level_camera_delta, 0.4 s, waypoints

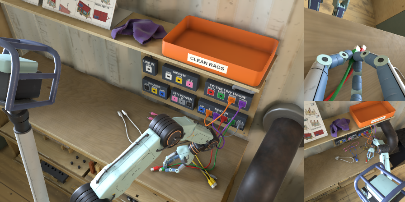R 68 1258 835, -77 60 -23, -45 -25 86, 6, tips 0 -13 147, 6 3 144, -7 12 145. Base. Camera 1298, 0 70 72, 100 0 0

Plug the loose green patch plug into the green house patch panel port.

R523439517514535488494t500514493i488494492m510487492 B500500500
